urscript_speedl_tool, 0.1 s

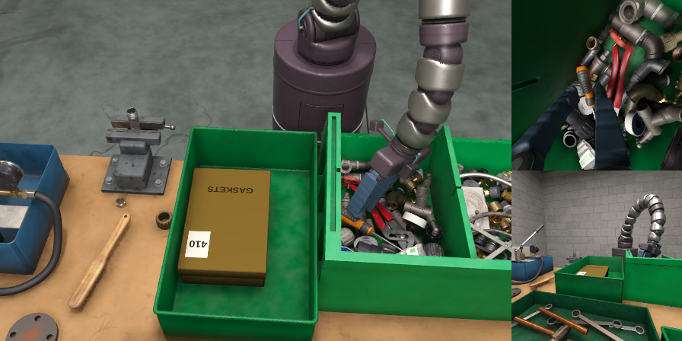R 260 1038 777, -32 94 -12, 72 32 61, 40. Camera 1127, -1 76 65, 100 1 0

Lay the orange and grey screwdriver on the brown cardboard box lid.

speedl(in_tool([-0.001, -0.004, 0.017, 0.00, 0.00, 0.00]), a=5)
rq_move(167)
